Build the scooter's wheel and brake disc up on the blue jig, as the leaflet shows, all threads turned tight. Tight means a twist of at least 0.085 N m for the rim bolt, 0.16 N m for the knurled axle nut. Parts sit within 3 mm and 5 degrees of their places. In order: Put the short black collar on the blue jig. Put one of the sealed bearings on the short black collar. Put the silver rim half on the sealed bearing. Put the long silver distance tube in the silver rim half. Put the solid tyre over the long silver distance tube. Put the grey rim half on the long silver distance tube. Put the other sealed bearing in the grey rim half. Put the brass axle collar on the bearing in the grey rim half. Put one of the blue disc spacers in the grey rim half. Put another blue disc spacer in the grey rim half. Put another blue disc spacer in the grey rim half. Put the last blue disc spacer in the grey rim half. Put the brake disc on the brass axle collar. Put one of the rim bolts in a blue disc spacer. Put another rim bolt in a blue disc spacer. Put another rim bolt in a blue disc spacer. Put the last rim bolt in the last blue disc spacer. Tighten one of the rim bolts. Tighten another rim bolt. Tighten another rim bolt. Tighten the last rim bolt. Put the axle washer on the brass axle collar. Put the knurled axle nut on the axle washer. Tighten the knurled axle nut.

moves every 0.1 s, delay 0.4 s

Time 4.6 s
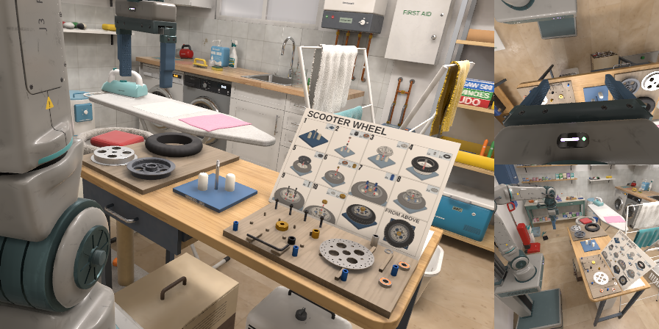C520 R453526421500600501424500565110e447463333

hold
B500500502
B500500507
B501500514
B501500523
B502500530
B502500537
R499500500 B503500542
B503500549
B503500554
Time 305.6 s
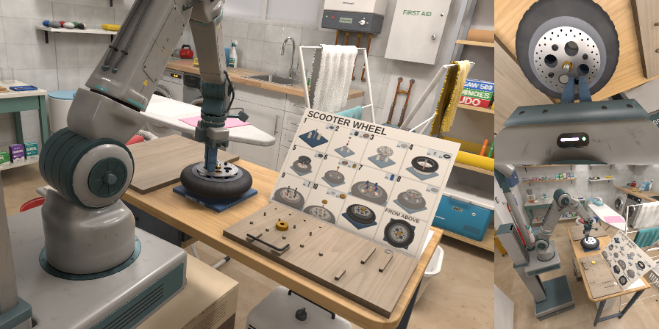C520 R479597498500600500541500409009e468478435

R500500500500560500500
R500500500500560500500
R500500501499559500500e483500508
R500500501500559500500
R500500500500559500500
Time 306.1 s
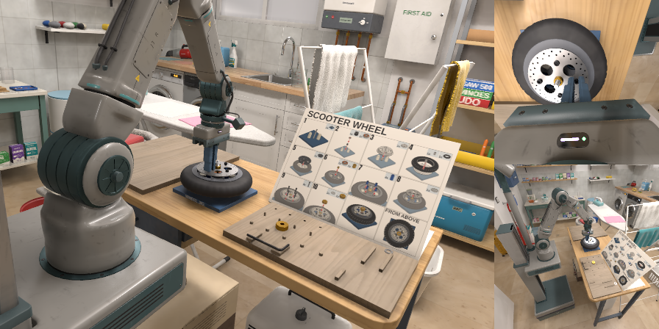C520 R479597498500600500440500420008e460477438

R500500500500559500500
R500500500500559500500
R500500500500560500500
R501500500500560500500
R501500500499559500500
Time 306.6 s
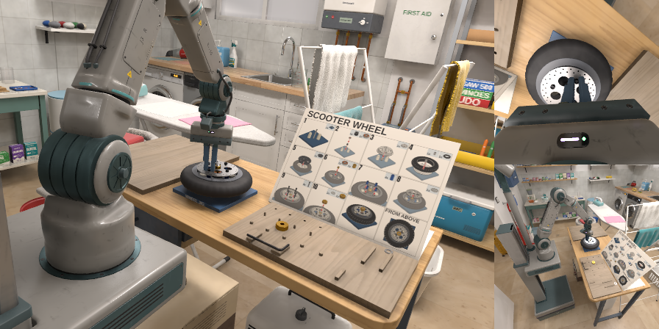C520 R479597498500600500401500513008e452477441

R501500500499559500500
R500500500500559499500e480505509
R500500500500559499500
R500500500500559499500
R501500500500560500500
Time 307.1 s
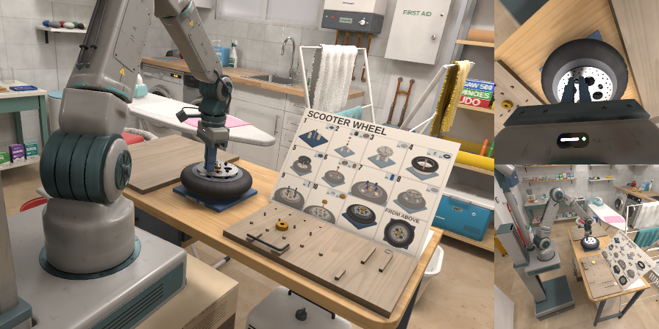C520 R479597498499600500463500593008e445478444

R501500500500560500500
R500500500499559500500
R500500500499559499500
R500500500500559499500
R500500500500551500500
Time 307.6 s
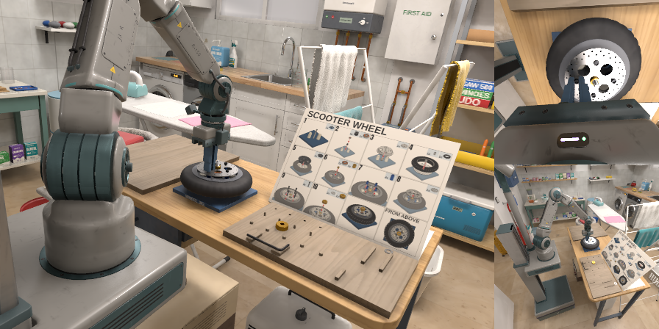C520 R479597498499600501564500577008e436480448

R501500500500536500500e485509507
R500499500500521500500
R500500499500511499500
R500500499500506500500
R500500499500504500500
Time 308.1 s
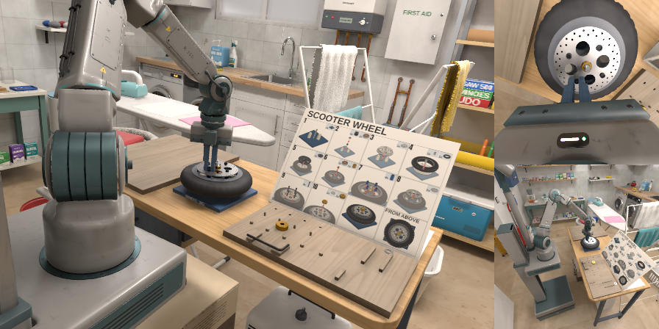C520 R479597498499600500600501491008e426485453

R500499500499503500500
hold
hold
hold
hold
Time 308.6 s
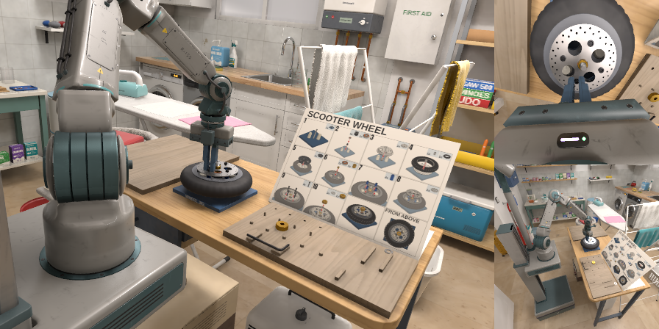C520 R479597498500600500597500475008e423486454

hold
R500499499
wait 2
R500499499500519500500
R500498499500535500500
R500498500500535500500
R500499500500525500500
R500499500500515500500
R500499500500509500500
